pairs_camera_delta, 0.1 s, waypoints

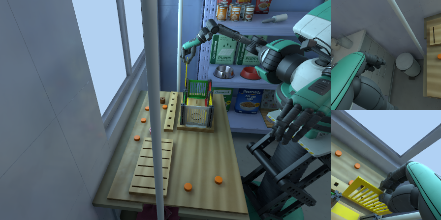R 123 -271 1129, -5 81 59, -99 -12 7, 0, tips 15 42 124, 24 54 125, 6 54 125, -10 43 56, -22 42 51. L 320 42 508, 1 81 59, 90 -27 35, 96, tips 15 12 123, 21 -106 124, 4 -106 125, -13 -107 122, -28 -104 102. Base. Camera 754, -1 -81 -59

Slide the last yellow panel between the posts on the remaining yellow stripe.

R: position x=+0 y=+2 z=+4 rotation rx=+0.0 ry=-0.5 rz=-0.1 thumb thumb_x=+10 thumb_y=+52 thumb_z=-42 index index_x=-8 index_y=-28 index_z=-17 middle middle_x=-2 middle_y=-28 middle_z=-20 ring ring_x=+0 ring_y=+0 ring_z=+0 little little_x=+0 little_y=+0 little_z=+0 | L: position x=+1 y=+0 z=+1 | base forward=+0 left=-1 turn_left=+0.0
